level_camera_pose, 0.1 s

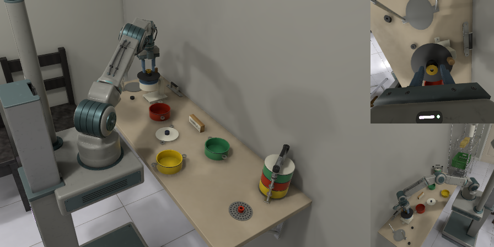R -163 770 1580, 1 100 -1, 91 -1 42, 41. Base. Camera 957, 2 58 82, 100 -4 0
R459693645501600499591499542041 B500500500

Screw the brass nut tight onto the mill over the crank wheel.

R459693645501600499563500578041
